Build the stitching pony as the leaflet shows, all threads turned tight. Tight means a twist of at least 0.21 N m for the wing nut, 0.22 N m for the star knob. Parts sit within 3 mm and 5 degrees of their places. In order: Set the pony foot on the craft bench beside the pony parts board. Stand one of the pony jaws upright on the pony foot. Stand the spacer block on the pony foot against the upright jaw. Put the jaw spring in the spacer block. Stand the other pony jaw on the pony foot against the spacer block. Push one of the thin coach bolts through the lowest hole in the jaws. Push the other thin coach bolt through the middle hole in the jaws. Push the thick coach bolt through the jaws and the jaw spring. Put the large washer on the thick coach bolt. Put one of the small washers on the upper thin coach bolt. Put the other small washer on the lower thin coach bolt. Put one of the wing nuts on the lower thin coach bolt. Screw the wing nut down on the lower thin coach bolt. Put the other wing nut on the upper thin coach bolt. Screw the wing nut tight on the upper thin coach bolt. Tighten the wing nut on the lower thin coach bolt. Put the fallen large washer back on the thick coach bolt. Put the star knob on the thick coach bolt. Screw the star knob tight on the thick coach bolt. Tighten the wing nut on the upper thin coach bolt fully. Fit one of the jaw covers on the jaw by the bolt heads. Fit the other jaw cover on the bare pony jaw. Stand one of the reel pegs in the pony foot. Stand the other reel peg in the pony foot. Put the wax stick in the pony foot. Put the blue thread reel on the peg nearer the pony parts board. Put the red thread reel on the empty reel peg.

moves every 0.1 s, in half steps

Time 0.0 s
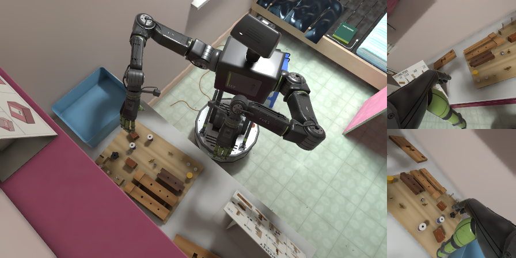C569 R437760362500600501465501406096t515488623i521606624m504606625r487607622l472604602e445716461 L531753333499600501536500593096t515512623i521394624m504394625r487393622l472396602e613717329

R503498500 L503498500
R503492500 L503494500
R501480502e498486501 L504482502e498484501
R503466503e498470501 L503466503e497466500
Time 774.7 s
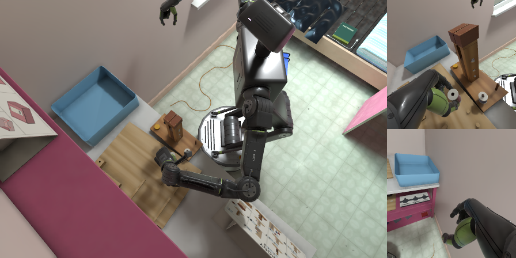C569 R468764512504594465400503497027t515518625i515576625m506544574r490540566l479539560e564715547 L479777325522596519564501423013t515473624i515433625m506455563r490458556l478458551e553736281

L595492536501526498500
L590496547501526498500
L585500553501526498500
L571514565501524498500
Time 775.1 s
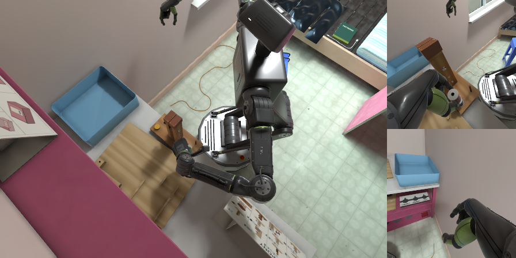C569 R468764513504594465400503497027t515518625i515576625m506544574r490540566l479539560e564715547 L498777335525596514548500412013t515473624i515433625m506455563r490457555l478458551e563718279

L552526574501520498500
L533528567503516500500
L519522552503512500500
L510512527500506500500
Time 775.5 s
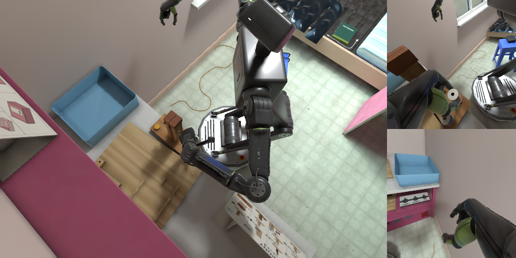C569 R468764513504594465400503497027t515518625i515576625m506544574r490540566l479539560e564715547 L505782348527596512538501408013t515473624i515433625m506455563r490457555l478458551e561725279

L503504510
hold
hold
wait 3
L500500500
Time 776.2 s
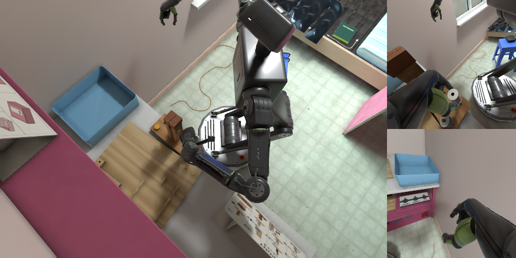C569 R468764513504594465400503497027t515518625i515576625m506544574r490540566l479539560e564715547 L505783348527596511538500408013t515473624i515433625m506455563r490457555l478458551e560727279

hold
hold
hold
L500508500502500501500
L500516500504498501500
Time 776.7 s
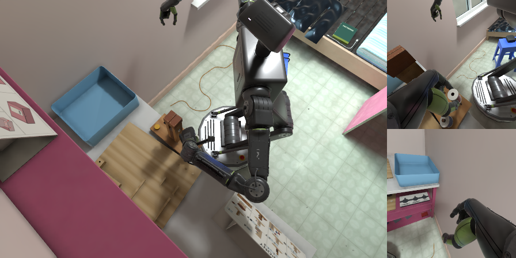C569 R468764513504594465400503497027t515518625i515576625m506544574r490540566l479539560e564715547 L504783349527596512538501408013t515473624i515433625m506455563r490457555l478458551e560728279

L500514500
hold
hold
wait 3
L502496501
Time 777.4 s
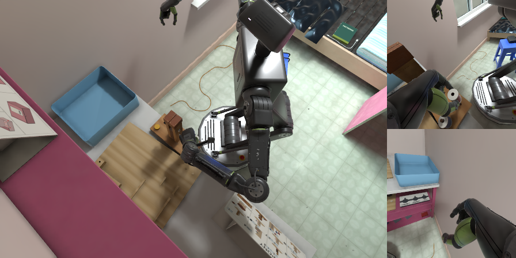C569 R468764513504594465400503497027t515518625i515576625m506544574r490540566l479539560e564715547 L504785349527595513539502408013t515473624i515433625m506455563r490457555l478458551e561728279

hold
L500498500
hold
hold
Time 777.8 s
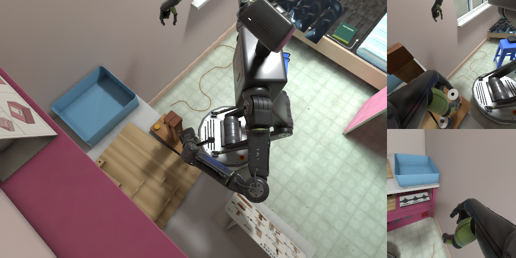C569 R468764513504594465400503497027t515518625i515576625m506544574r490540566l479539560e564715547 L504785349527595513539502408013t515473624i515433625m506455563r490457555l478458551e561728279

L501504498
L501510498500502500500
L501512498
L501510498
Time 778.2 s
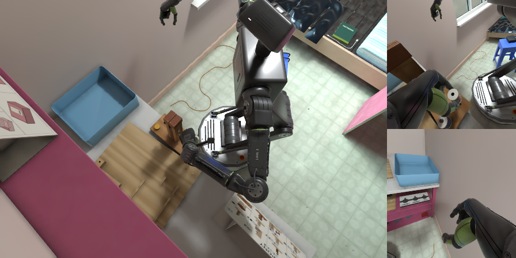C569 R468764513504594465400503497027t515518625i515576625m506544574r490540566l479539560e564715547 L504787349527595513538502408013t515473624i515433625m506455563r490457555l478458551e560729279

L500506500
hold
hold
hold
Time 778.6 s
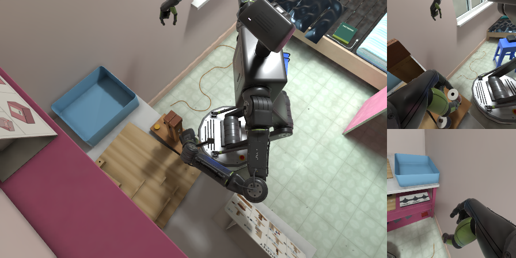C569 R468764513504594465400503497027t515518625i515576625m506544574r490540566l479539560e564715547 L504788349527595513538502408013t515473624i515433625m506455563r490457555l478458551e560730280

L503514500
L503528500
L500534500
L500532500e499514502
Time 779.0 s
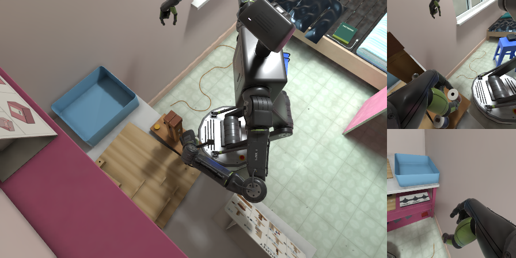C569 R468764513504594465400503497027t515518625i515576625m506544574r490540566l479539560e564715547 L504793349527595513538502408013t515473624i515433625m506455563r490457555l478458551e560733280

L500532500e496512502
L500530500
L500522500
L501514498
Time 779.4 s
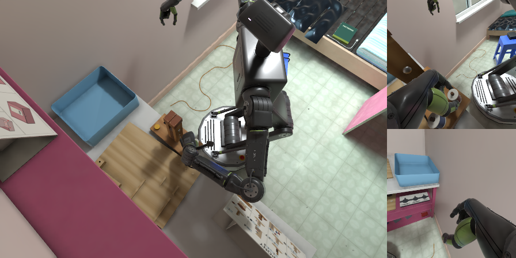C569 R468764513504594465400503497027t515518625i515576625m506544574r490540566l479539560e564715547 L504800349527595513538502408013t515473624i515433625m506455563r490457555l478458551e559736281

L501506498
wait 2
Lt501494499i501507499
Lt500499500i500500501
Lt500502500i500498500
Lt500504500i500496500
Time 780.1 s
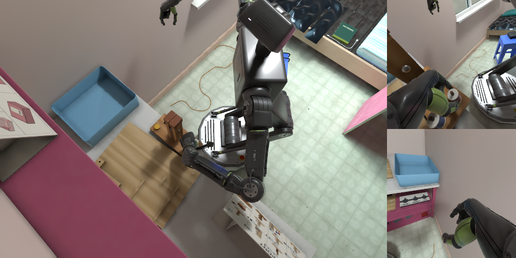C569 R468764513504594465400503497027t515518625i515576625m506544574r490540566l479539560e564715547 L504800349527595513538502408015t515474624i515432626m506455563r490457555l478458551e559736281

Lt500508500i500493499m500500502r500501502l500501501
Lm500500506r500504504l501503503
Lt500504500i500496500r500501505l500501504
Li500499500m500500506r500501503l500501503
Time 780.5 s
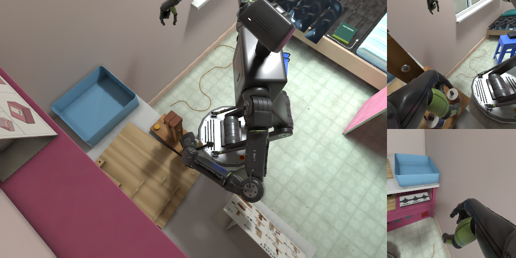C569 R468764513504594465400503497027t515518625i515576625m506544574r490540566l479539560e564715547 L504801349527595513538502408025t515481624i515425625m506456568r490459559l479460553e559737281

Lm500500505r500500506l500501506
Li500501500m500501505
L500486500r500501505
L500462500
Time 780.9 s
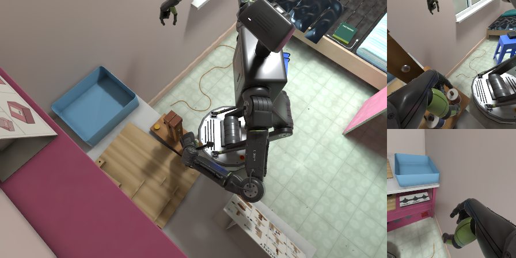C569 R468764513504594465400503497027t515518625i515576625m506544574r490540566l479539560e564715547 L504800349527595513538502408025t515481624i515425626m506457574r490460565l478461559e559736281

L499436494
L496418485
L491412471
L490412463
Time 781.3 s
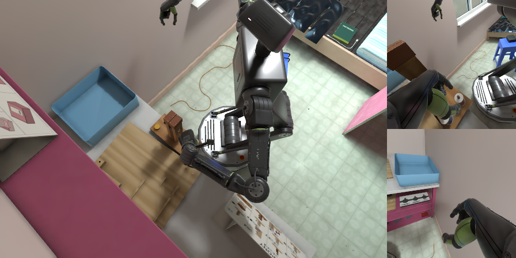C569 R468764513504594465400503497027t515518625i515576625m506544574r490540566l479539560e564715547 L503783346526596513538502408025t515481624i515426626m506457574r490460566l478461559e561726279

L487416453
L486424445
L485428439
L485432436
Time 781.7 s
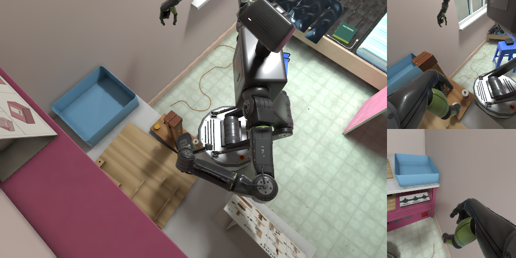C569 R468764513504594465400503497027t515518625i515576625m506544574r490540566l479539560e564715547 L500766335526596513538502408025t515481624i515426626m506457574r490460566l478461559e564715279

L486440442
L489452454
L494470471
L498488489
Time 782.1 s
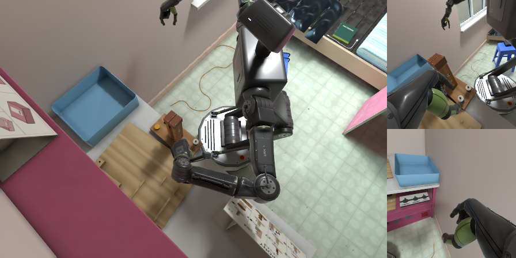C569 R468764513504594465400503497027t515518625i515576625m506544574r490540566l479539560e564715547 L498756324526596514538503408025t515481624i515426626m506457574r490460566l478461559e564715279

L501496498
hold
hold
hold
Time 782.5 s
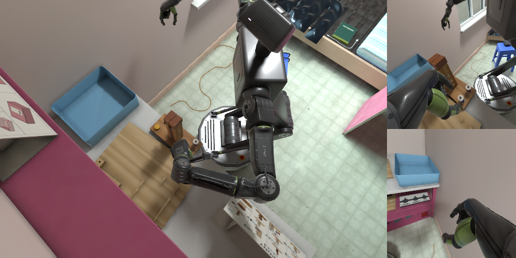C569 R468764513504594465400503497027t515518625i515576625m506544574r490540566l479539560e564715547 L498755324526595513538502408025t515481624i515426626m506457574r490460566l478461559e564715279

hold
hold
hold
hold
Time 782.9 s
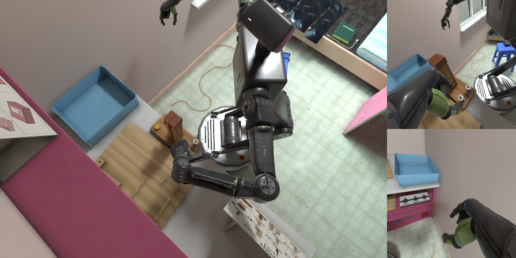C569 R468764513504594465400503497027t515518625i515576625m506544574r490540566l479539560e564715547 L498756324527595513538502408025t515481624i515426626m506457574r490460566l478461559e564715279

hold
hold
hold
hold
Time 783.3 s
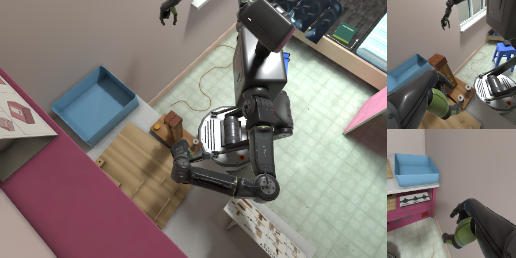C569 R468764513504594465400503497027t515518625i515576625m506544574r490540566l479539560e564715547 L498756324527595513538502408025t515481624i515426626m506457574r490460566l478461559e564715279

done
